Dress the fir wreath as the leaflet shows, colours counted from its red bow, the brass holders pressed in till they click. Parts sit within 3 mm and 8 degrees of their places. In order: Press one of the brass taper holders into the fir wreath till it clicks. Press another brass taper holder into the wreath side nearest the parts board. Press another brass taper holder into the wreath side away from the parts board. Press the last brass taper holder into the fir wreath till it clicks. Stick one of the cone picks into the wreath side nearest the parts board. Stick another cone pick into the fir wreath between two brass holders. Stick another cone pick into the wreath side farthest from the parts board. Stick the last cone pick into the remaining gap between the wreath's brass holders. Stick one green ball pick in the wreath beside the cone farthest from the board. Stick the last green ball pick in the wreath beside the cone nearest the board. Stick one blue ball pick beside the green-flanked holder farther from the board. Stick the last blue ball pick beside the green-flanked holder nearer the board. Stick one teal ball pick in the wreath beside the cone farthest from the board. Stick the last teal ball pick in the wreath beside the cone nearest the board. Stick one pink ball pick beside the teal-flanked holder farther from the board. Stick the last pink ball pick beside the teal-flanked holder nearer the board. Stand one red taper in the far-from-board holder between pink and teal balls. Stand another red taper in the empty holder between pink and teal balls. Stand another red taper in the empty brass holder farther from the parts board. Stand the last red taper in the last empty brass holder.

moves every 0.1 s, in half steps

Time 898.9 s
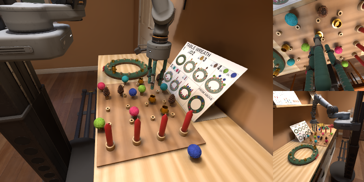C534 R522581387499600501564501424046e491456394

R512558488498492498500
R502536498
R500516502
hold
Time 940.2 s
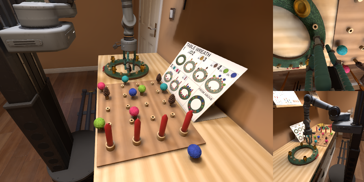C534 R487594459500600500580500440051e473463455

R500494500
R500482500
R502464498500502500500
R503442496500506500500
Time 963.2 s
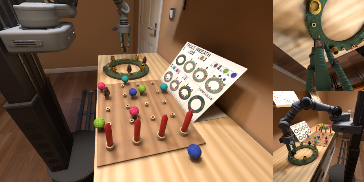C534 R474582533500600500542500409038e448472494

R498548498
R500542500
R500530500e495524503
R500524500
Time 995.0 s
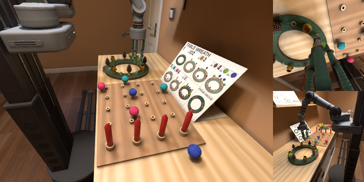C534 R501579465499600499561500420043e467457455

R500516498
R498504498
hold
hold
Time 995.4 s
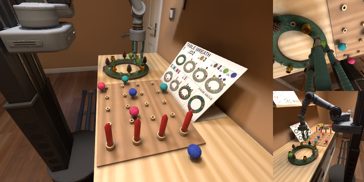C534 R500580465500600500561500421043e468459455

R500512502
R500526502
R500542502
R502548502
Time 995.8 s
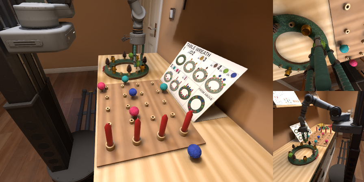C534 R500587465499600499561500420043e470462456

R502540502
R500530500
R500522500
R498522500
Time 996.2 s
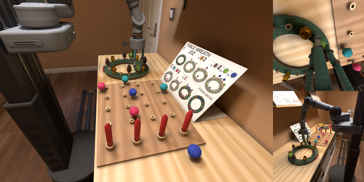C534 R501593465500600499561500420043e472468457

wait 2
R498502502
hold
R498502502502500500511
hold
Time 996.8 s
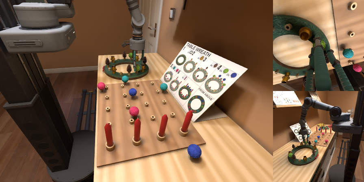C534 R500594465500600500561500420044e473469457

hold
hold
R502498498
R502488498
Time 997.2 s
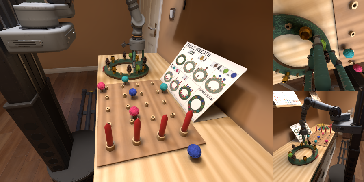C534 R500594465500600500561500420054e473469456

R500474500
R499452496500504500500
R500434488500508500506
R496432459500512502500
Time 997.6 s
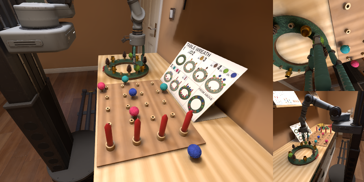C534 R500584464501600501558500419054e470461455

R493444428500516502500
R492464406500516502500e485466439
R492484398500514502500e496480435
R490494395498514502500e504488436
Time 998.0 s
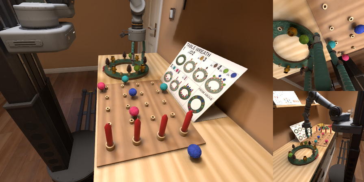C534 R499576448500600501550501413060e467453442

R492494394498514500500
R490494393498514500500
R490494391498514500500
R490494391500514502500
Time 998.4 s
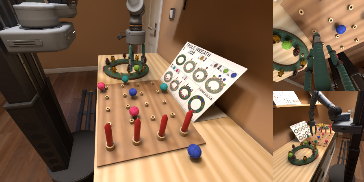C534 R498574423501600500539500408060e468450427

R490496395500514502500
R491504398498516502500
R491520403498516500500
R492544432500514500500
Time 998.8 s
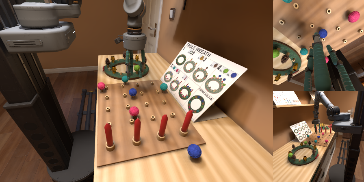C534 R496576401500600500529500404060e470451412

R496562463500512500500
R500554488498508500500
R500534498
R500514502
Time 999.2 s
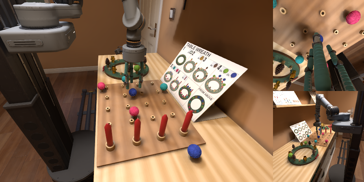C534 R496586396500600501523501403060e475459406

hold
hold
hold
R500510500
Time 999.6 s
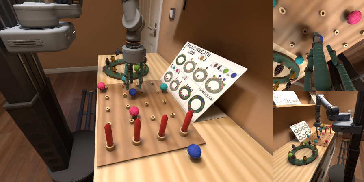C534 R496587396500600500523500403060e475459406

R500522500
R500538500
R500548500
R500542500
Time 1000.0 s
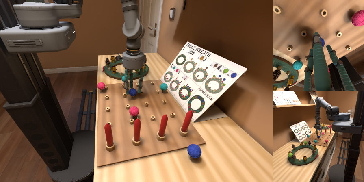C534 R495596396500600500523500403060e478465404

R500528500
R500514500
Re495506505
hold
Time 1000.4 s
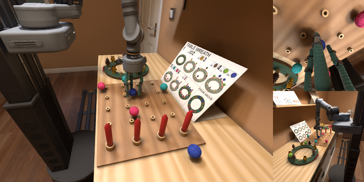C534 R496599396500600500523500403060e479469404

R498498500500500500481
hold
hold
hold
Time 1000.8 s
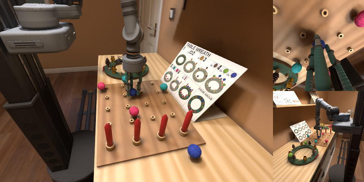C534 R495598396500600500523500403044e478469404

hold
R500500500500500500495
R500498500
R502488500
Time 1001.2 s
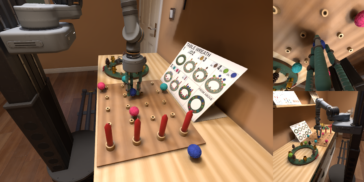C534 R495598396500600500523500403043e478469404

R502472500
R501448504
R500428514500502500500
R506424541500504502500
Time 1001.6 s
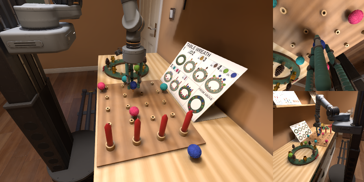C534 R496586398501600500522500402043e474460407

R511436573500504502500
R515460597
R517480610500502500500
R519486610502504500500
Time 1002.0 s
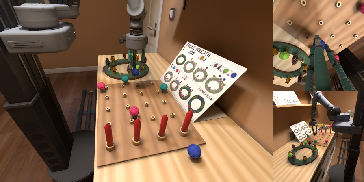C534 R498578416500600499520499402043e471453423

R517486610502504500500
R517486610
R517488610502502498500
R517488610502504498500
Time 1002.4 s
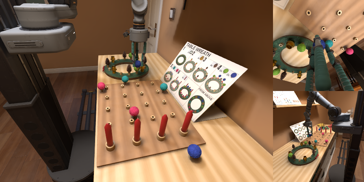C534 R501575439500600500518500402043e469452439

R517486610
R517486610500502500500
R517488610500504500500e488518565
R518488608
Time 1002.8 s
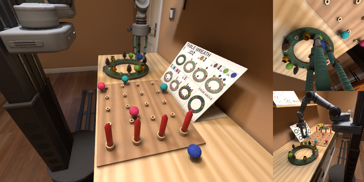C534 R505572466499600499514499401043e467455453

R517486610502502498500
R519486610502502498500
R520486608502504498500
R518488608
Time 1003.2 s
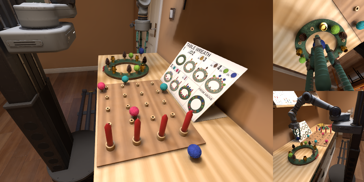C534 R509569490500600499512499401043e467460466

R518488608502502498500
R518496608502504498500
R519508602
R512538577502502500500
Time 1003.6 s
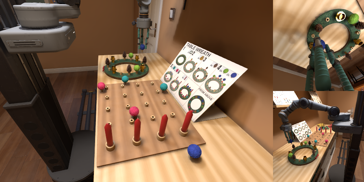C534 R511569513500600499510499401043e469471477

R509562544502502500500
R505558517504502499500
R503538505
R500518498
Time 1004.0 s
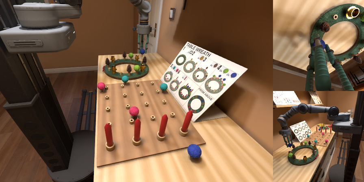C534 R512580516500600500509500400043e472483481

hold
hold
R502500500
hold
hold
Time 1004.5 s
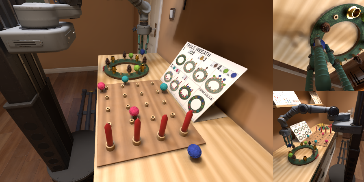C534 R512580516500600500509500400043e472483481

R500512500
R498526502
R497540504
R498546502
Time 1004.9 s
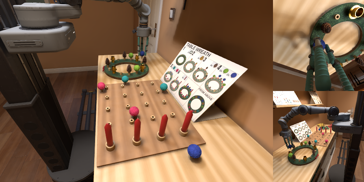C534 R512585517500600500509500400043e472487481

R500540502
R500528500
R502522500
R500522500
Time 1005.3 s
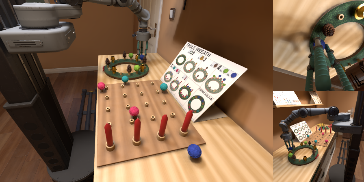C534 R512591517500600500509500400043e473492481

R500514500
hold
hold
R500502502500500500511
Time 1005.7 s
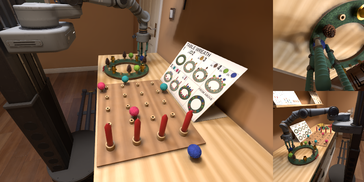C534 R512593517500600500509500400043e473493481

hold
hold
hold
hold
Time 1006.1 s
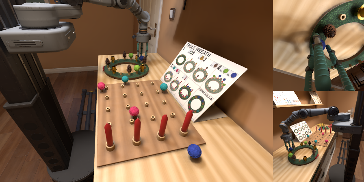C534 R512594517500600500509500400054e473494481

hold
R500494500
R500482500
R501460496
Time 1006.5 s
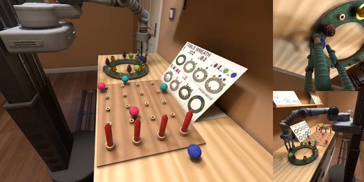C534 R512591517500600500509500400054e473492481

R502436490498502500500e490452497
R505428470498504500506
R507438438498504498500
R514458409498504498500
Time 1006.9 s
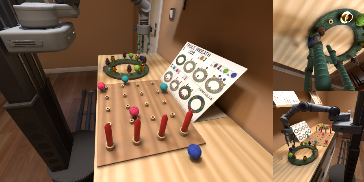C534 R513578510501600500507500400060e471478478

R516476393498504500500
R517490389498504500500
R517494391498504500500
R514494393498504500500e505478444
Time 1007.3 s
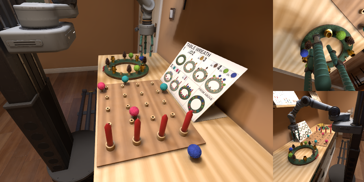C534 R517575484503600500504500400060e473467466

R517492391496504499500e507482444
R515494391496504499500e511480443
R519494392498504498500
R519494390498504498500
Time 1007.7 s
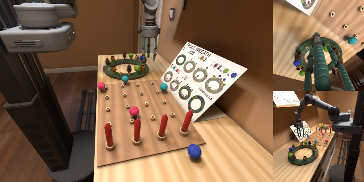C534 R522573461504600499501499400060e475463453

R517492389
R515492391498504500500
R517494391498504500500
R517494391496504497500
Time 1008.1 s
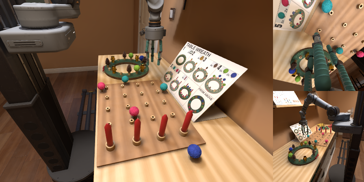C534 R526572437505600498498498400060e478459439

R517494391
R517492389498504498500
R517492389
R515494391498504500500e510504437
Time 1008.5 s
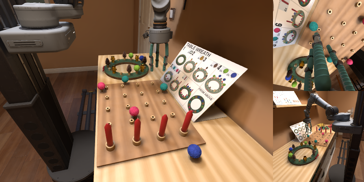C534 R530570414506600497496498400060e482457424

R515494391498504498500
R517492391498504498500
R517492389498504498500
R517494389498504498500
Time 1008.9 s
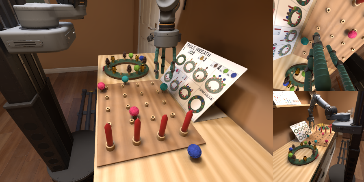C534 R534569390508600496493497400060e484459410

R517494391498504498500
R514494393498504498500
R517494391498504498500
R517494389498504498500
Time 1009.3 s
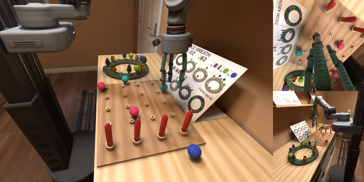C534 R537567369509600495490496401060e488461394

R517494391498504498500
R515492391498504498500e509522431
R515492391498504498500e509526429
R515492389499504496500e510528423
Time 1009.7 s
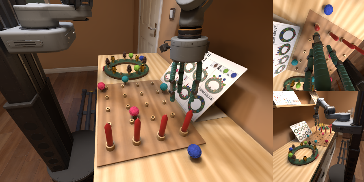C534 R541566346510599494487496401060e491466379

R517494391499504496500e510530423
R515498391498504498500e510534421
R516506393498504498500e508540420
R514532409499504496500e507554428
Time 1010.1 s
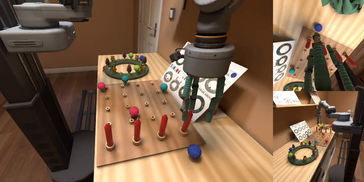C534 R546566320511599493484495401060e494473361

R511568439499504496500e508570451
R511588467499504496500
R512590488497504495500
R509576495
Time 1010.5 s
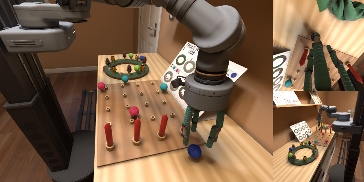C534 R548584313512599493481495402060e496489352

R506550499
R504526499
hold
R502502502
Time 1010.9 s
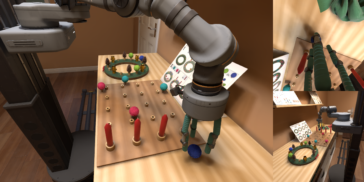C534 R549589313513599492481495402060e496494352

hold
hold
R504510503
R510522503
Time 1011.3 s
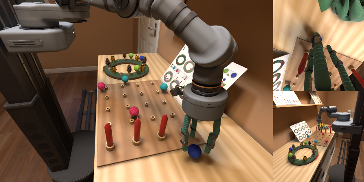C534 R549591313513599492481495402060e496495352

R514540504
R514550502
R510544500
R505530497
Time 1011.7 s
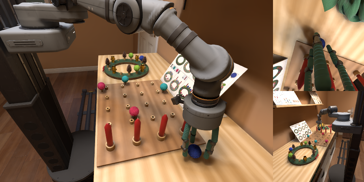C534 R552600314512599492481494402060e497504351

R502514498
hold
hold
R500500500500500500481
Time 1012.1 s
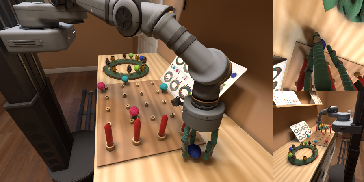C534 R552601314513599492481495402060e497506350

hold
hold
hold
hold
